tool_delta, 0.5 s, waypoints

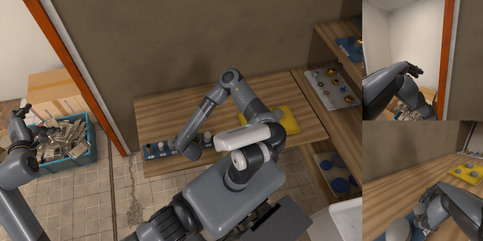R 4 1110 549, -48 82 32, 68 12 72, 23, tips 16 19 124, 26 72 125, 6 44 66, -13 42 59. L -464 638 386, 13 67 73, 81 36 -47, 96, tips 17 13 122, 29 -106 123, 6 -107 125, -18 -107 121. Camera 1208, -2 86 51, 100 2 0

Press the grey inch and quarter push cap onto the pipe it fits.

R511506464500501500515t500490500i501511500m500500508r500499507 L500500500
